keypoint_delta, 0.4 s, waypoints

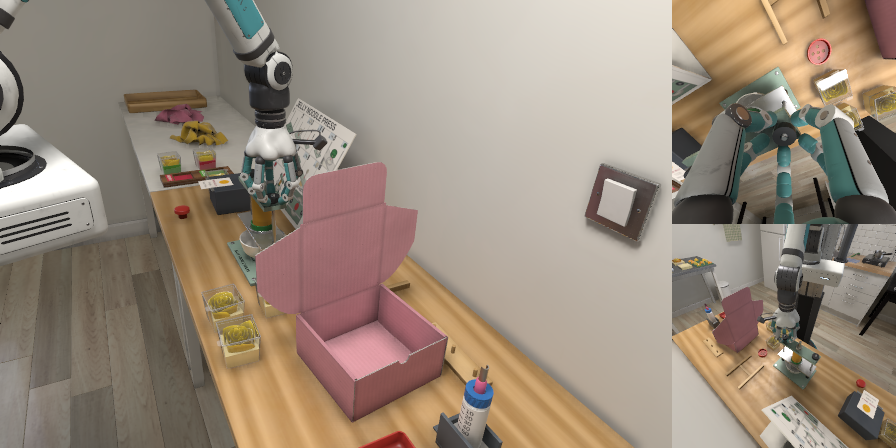R -120 402 903, 0 100 0, -84 0 -54, 38, tips 0 -27 146, 26 -8 146, 16 22 146, -16 21 146, -26 -8 146. Base. Camera 606, 1 46 89, 100 -3 0

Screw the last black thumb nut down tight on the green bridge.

R500501500493500489508500512t500508500i494503500m496495500r504495500l507502500 B500500500
